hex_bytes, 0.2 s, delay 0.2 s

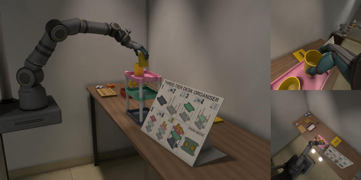R 39 208 1473, 42 82 38, 67 1 -75, 50, tips 13 7 105, 18 70 105, 3 70 105. Base. Camera 580, 0 26 97, 100 2 0

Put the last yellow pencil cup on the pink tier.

7D38038538008008008F9800800800800800800800800800800800800
